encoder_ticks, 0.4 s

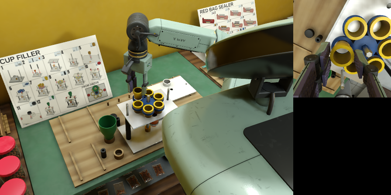R joints 52 113 -66 112 -59 102 -59, 610 75 233, 0 0 -100, -80 -61 0, 37. Torso joints 617. Base. Camera -91 338 864, 68 -29 -67, -38 -93 2
2640,3329,1299,3324,1372,3206,1377,37,617,0,0,2048

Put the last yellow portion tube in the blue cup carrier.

2644,3310,1277,3354,1349,3183,1386,34,617,0,0,2048
